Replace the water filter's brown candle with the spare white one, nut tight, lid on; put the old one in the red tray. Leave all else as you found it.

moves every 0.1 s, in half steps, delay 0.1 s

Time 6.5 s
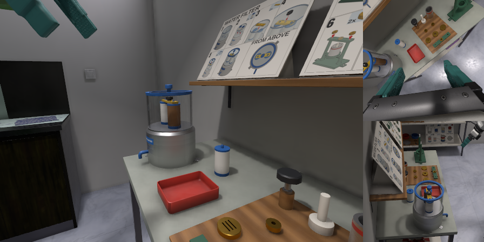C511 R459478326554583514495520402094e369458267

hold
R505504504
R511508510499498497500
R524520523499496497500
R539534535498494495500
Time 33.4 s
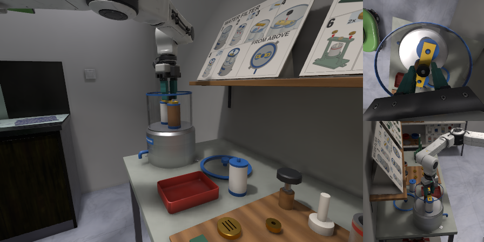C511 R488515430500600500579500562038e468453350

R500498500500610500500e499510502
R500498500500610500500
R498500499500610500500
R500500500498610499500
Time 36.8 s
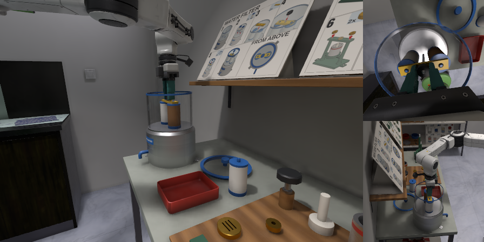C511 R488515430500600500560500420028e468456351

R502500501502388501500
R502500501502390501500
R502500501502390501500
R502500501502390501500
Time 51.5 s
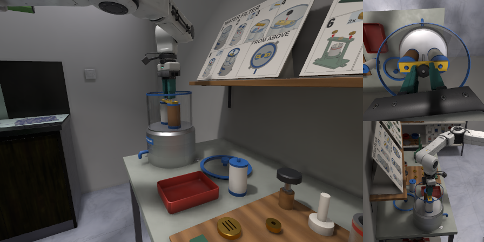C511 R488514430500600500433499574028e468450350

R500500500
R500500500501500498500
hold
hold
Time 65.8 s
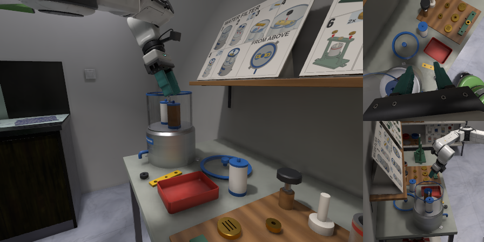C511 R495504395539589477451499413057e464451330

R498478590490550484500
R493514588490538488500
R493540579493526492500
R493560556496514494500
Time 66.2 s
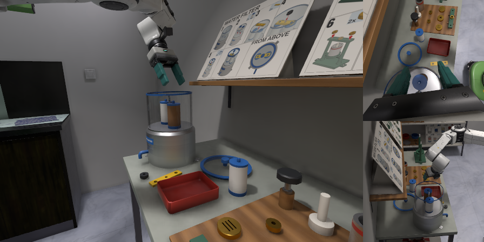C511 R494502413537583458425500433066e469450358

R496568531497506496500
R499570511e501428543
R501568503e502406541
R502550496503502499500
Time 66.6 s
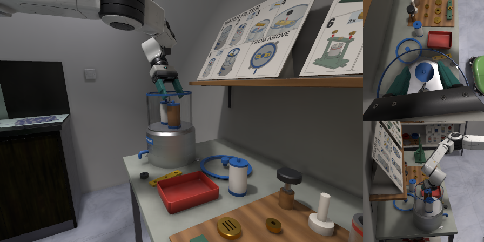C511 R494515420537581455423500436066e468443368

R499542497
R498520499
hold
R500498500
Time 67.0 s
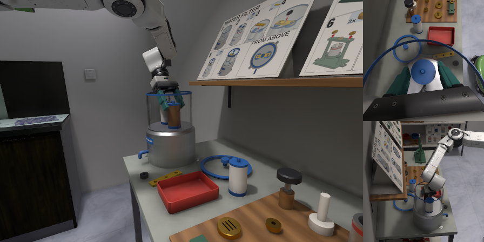C511 R493523420536582455422500437066e468445369

hold
hold
R500500500
R500500500500500500460
R500500500500500500460
R500500500500500500460
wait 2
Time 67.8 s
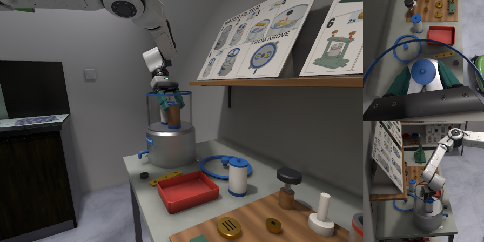C511 R494523420536582456422500437064e468445369

R498500499500500500460
R498500499500500500460
R498500499500500500490
R500500500500500500490
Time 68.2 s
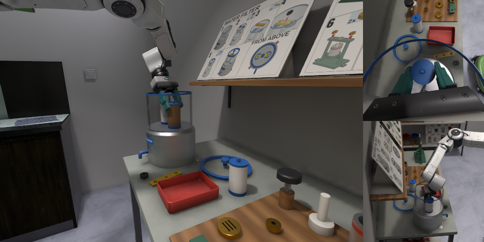C511 R494523420536582456422501437051e468445369

R500500500499500502490
hold
hold
R498500499500500500500
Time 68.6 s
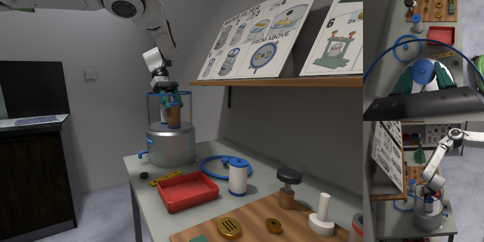C511 R494523420536582455422500437051e468445369

hold
hold
hold
R500488500
R500472500
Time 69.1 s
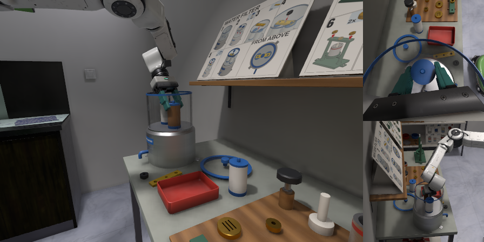C511 R494522420536582456422500437051e468445369

R500446500
R500424500
R500404500e495422497
R498394499e491412496
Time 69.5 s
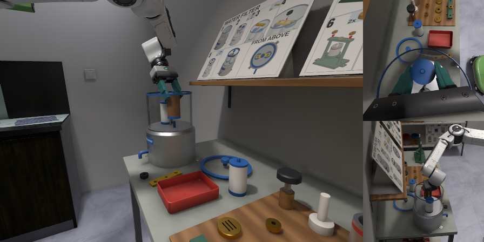C511 R494508420536582456422500437051e468435367

R499390497
R501394489500498500500
R503408466500492500500
R506426443500486500500
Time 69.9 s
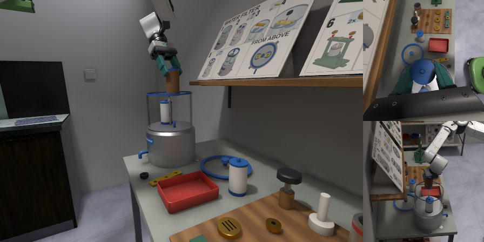C511 R494487417537582457424500435051e466420362

R509454422498480499500
R510484411498474499500
R511522414500468500500e486508391
R513552428500464500500
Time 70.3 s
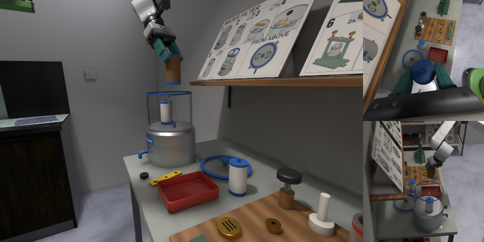C511 R496483400545582464437500422051e462414341

R513576442499464502500
R513586446500462500500
R514592449500462500500
R511592450500462500500
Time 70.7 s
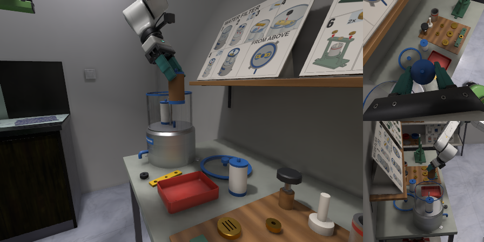C511 R499501388553582477461500408051e460423325

R510592452500462500500
R511592450500462500500
R511592450500464500500
R510592452500464500500e470540439
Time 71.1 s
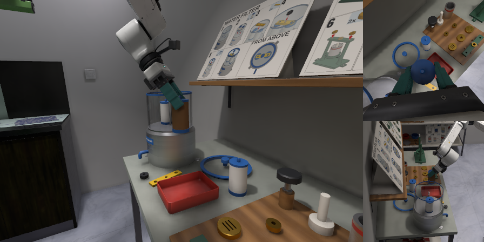C511 R501520378557582492487500401051e455432311

R510592452500462500500e473538451
R509592453500464500500e473538456
R506586461500468500500e478536467
R504576469500472500500
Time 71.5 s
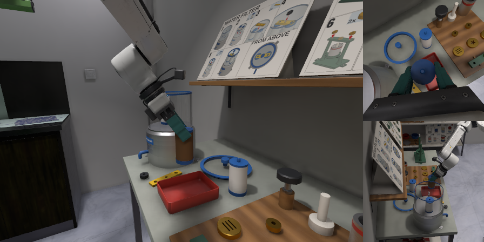C511 R503539369557582507512500401051e450441302

R502554479500482500500
R501534485500490500500
R500516496
R501504498500498500500
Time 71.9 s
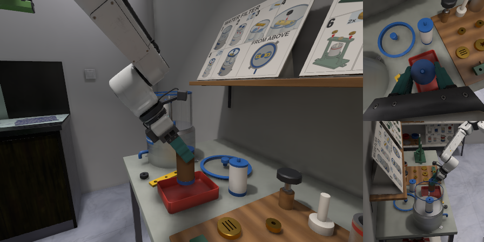C511 R503548365556582512522500402051e448445300

hold
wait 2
R501508498
R501520498
R501534498
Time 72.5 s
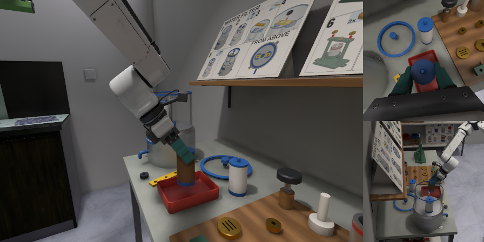C511 R503549365556582513522500402051e448447300

R501538498e505528509
R501534498e504522506
R501522498e502518505
R501510498e498510499
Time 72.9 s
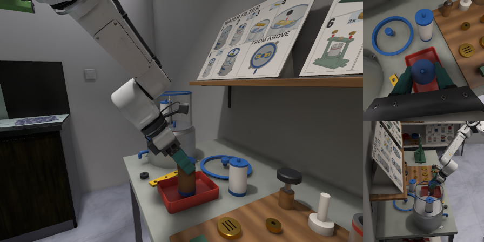C511 R504557365556582513522500402051e448452301

hold
hold
hold
R500500500500500500515
hold
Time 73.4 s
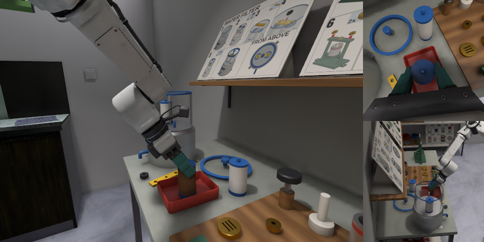C511 R504558365556582513522500402051e448453301

hold
hold
R498498499
hold
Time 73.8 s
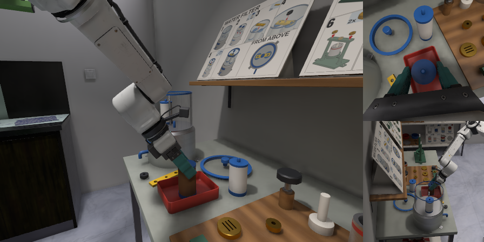C511 R504558365556582513522500402066e448453301

hold
hold
R494490499
R486478497
R478458494
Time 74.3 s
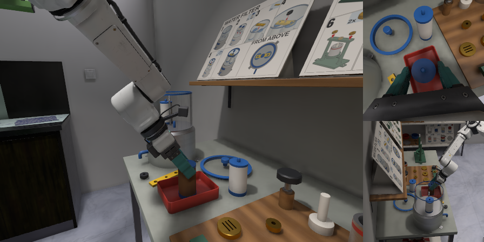C511 R502556365556582513522500402066e448451300

R482446496
R515440501500502500500e509444504
R556446507500504500500
R588466512500506500500
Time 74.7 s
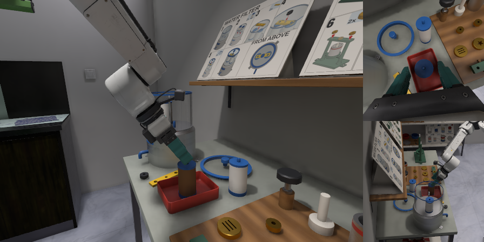C511 R505544365556582512521500402066e448442300

R602490510500506500503
R607506510500506500500e543502563
R605510509500506500500e540508564
R596510509e531524551
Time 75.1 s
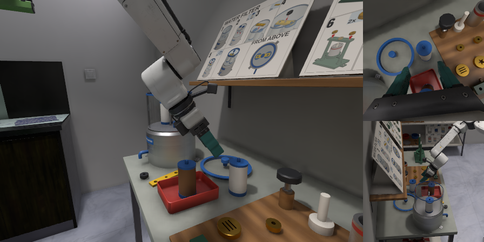C511 R527544367557582509516500401069e456441312

R581512506500504500500e517542533
R557510506e511540523
R535506501
R515504501
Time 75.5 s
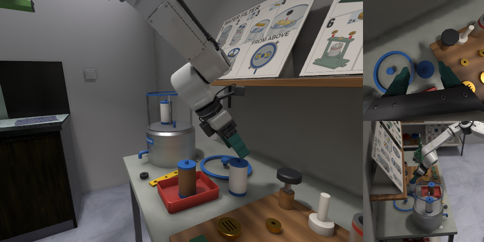C511 R540546368557582508514500401069e459448318

hold
hold
hold
hold
R498512499500500500497
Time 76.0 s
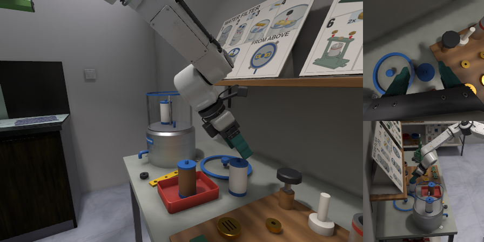C511 R541546368557582508515500401069e460448318

R499526497500500500495
R501544498
R501550498
R498548499
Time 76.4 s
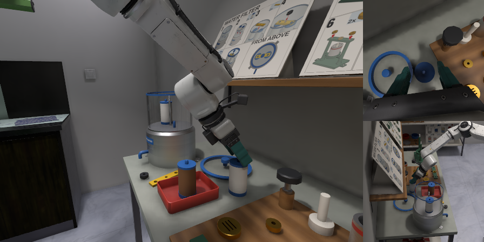C511 R541554368557582508515500401064e460454320

R500534500
R500516500
hold
hold
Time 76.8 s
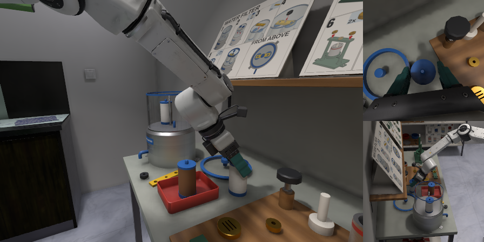C511 R541559367557582508515500401064e460458321

R500498500500502500460
R500500500500502500460
R499500502500500500460
hold
hold
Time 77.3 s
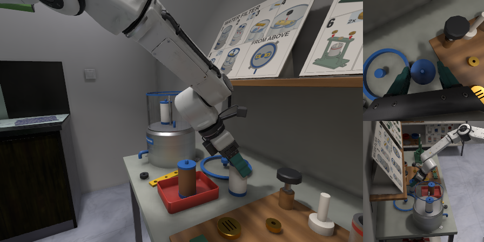C511 R541559368557582508514500401060e460458321

R500498500500500500460
R500498500500500500490
R500498500500500500490
R500498500500500500490
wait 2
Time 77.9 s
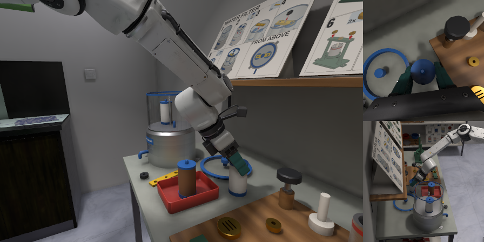C511 R541559368557582508514500401051e460458321

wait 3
R500488500
R498472499
R497446501500502500500
R492426507500506500500e502444487
R481410520500516500500e504428495
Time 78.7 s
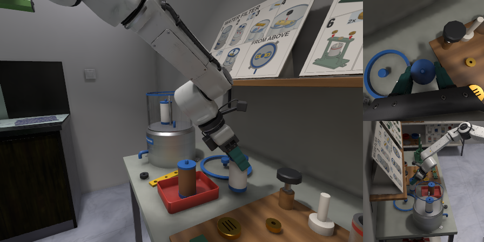C511 R541552368557582507513500401051e460450319

R470406530500524500500e506430505
R460406541500528500500e507430517
R458410546500530500500
R454414549500530500500
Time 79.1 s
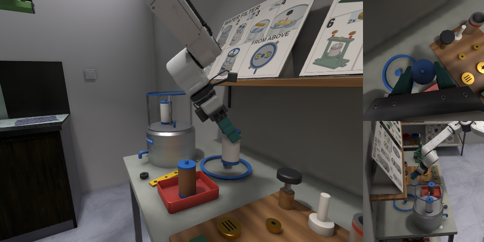C511 R534533374557582498496500400051e461436321

R454414549500530500500
R454412549500532500500
R453412551500532500500
R453414551500530500500
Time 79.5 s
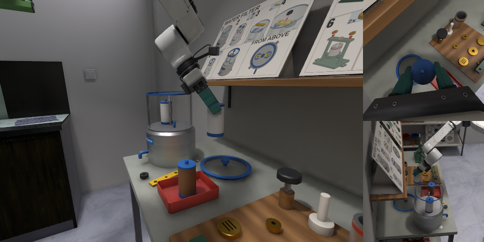C511 R525515384555582486475500403051e462425329

R453414551500530500500
R451414550500530500500e501446558
R451412550500530500500e499452557
R451412550500530500500e502476550
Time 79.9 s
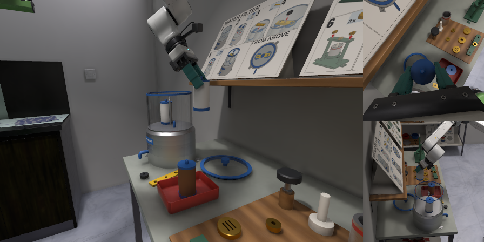C511 R515498395551582474455501411051e462414339

R450418553499532502500e504486551
R446436560499534502500
R442458569498534499500
R441494571498532499500
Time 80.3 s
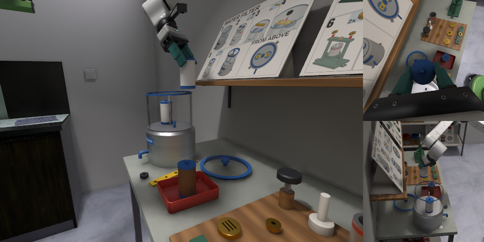C511 R504483406544582463436500423051e463412352

R444526569500528500500e507522590
R459556551500520500500e508534571
R474574530500512500500e510544547
R488586512500506500500e512552526
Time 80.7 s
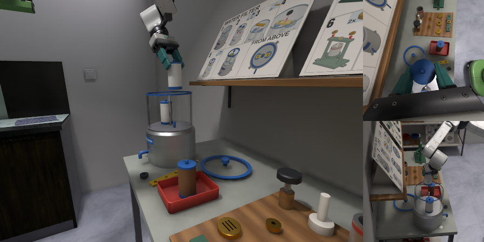C511 R494490419537582456423500436051e465418367

R496588505e511554519
R500586500e509552513
R500578500
R500558500
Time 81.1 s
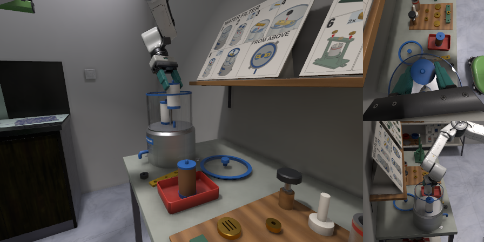C511 R494508419536582455422500438051e467429370

R498536499
R500514500
hold
hold
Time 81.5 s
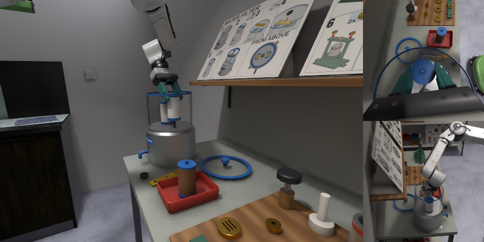C511 R494515420536582455422500437051e467432371

R498498499
hold
R498500499
R500504500
R500508500
R500510500
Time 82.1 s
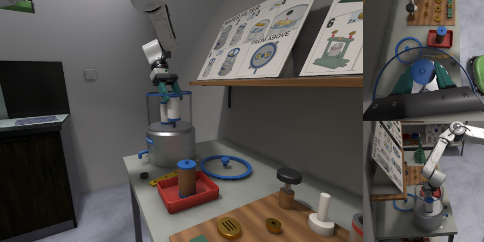C511 R494516420536582455422500437051e467433371

R498510499
R498510499
R500508500
R500508500
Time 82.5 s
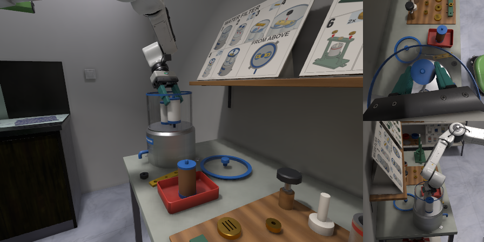C511 R494518419536582455422500437051e468435372

R500510500
R500510500
R500510500
R500510500
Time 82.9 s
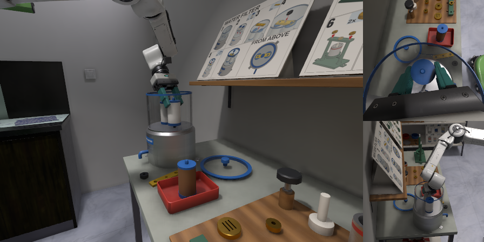C511 R494521419536582455422500437051e468436372

R500510500
R500508500
R500506500
hold
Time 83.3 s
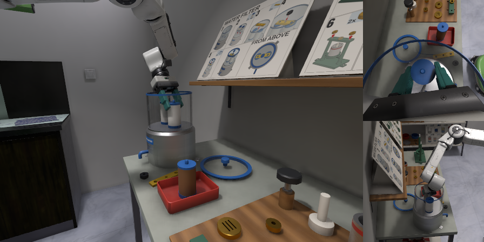C511 R494523419536582455422500437051e468437372

hold
R500498500
hold
hold
hold
R500500500500500500515
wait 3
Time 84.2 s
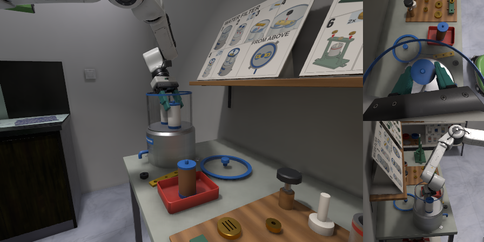C511 R494523420536582455422500437061e468437373

hold
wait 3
R498486499
R498472499
R500444500
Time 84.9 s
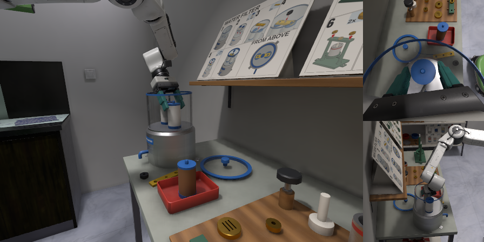C511 R494521419536582455422500437066e468436372

R502424496500498500500
R508412475504490502500
R517418452506482505500
R525438430506472510500
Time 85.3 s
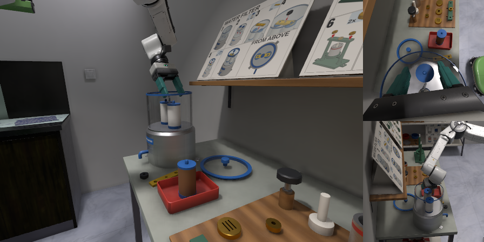C511 R495506416537583458425500434066e467424362

R525464421507464512497
R523494420509460513500
R518520426509458513500
R514552435506458514493
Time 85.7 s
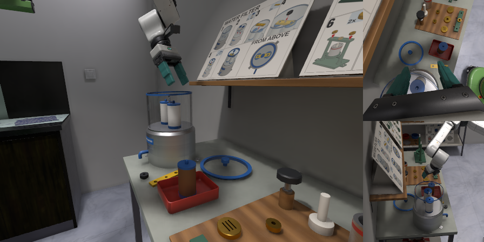C511 R500500401539588473445499417063e463419338

R508576442506456516487
R502594450505456518500
R494600457505454518493
R487606467502452519500
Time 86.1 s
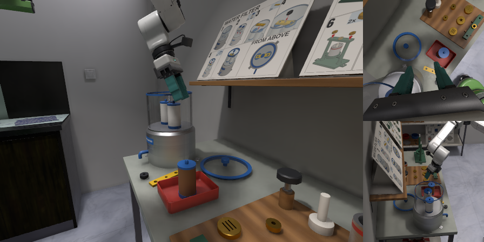C511 R501517389534593488474498403046e460430322

R484608474501448521500
R477610484498446521500
R471610490498444521500
R465608499498440523500
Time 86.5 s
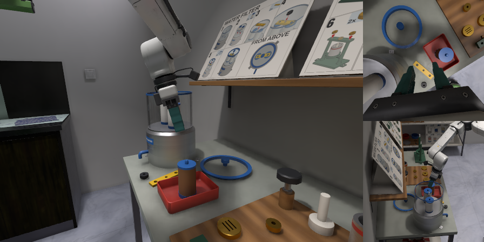C511 R497540384522598499512496401043e459445317

R461606503496440522500
R459596511494444522500
R462582515494450517500
R472558513496462513500
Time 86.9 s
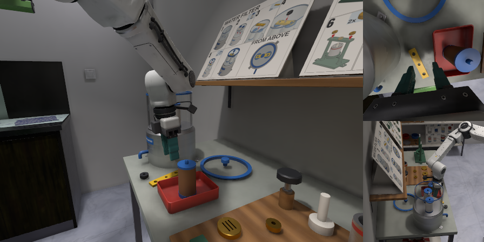C511 R489561386505600501551498414043e460459322

R480534508498476508500
R489514504498488504500
R497504501
hold
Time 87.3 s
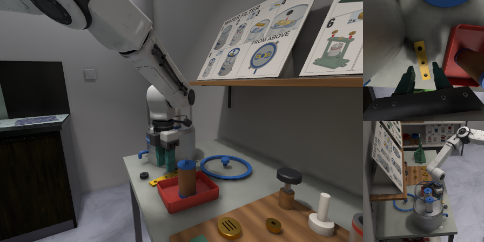C511 R485568387500600500564500423043e460462324

hold
hold
R500508500500500500497
R500518500500500500494
R497534501
